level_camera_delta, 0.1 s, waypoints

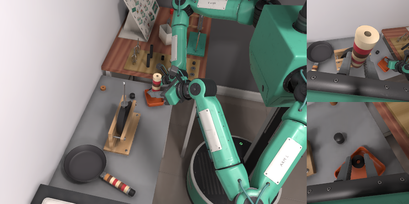R 57 1086 1058, -58 76 27, 43 0 90, 28. L 57 760 735, -68 57 46, 56 -1 83, 27. Base. Camera 1145, 5 74 67, 100 -6 0

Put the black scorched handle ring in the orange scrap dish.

R501502499500500500472 L500500500500500500490 B500500500
